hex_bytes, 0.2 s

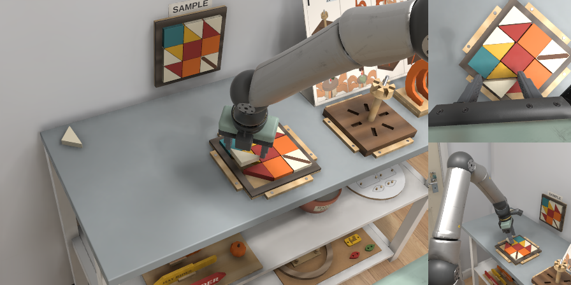R 131 772 765, 9 95 31, 96 0 -27, 66. Camera 823, 6 70 71, 100 -8 0

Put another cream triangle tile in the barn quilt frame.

7F0800831800800800750
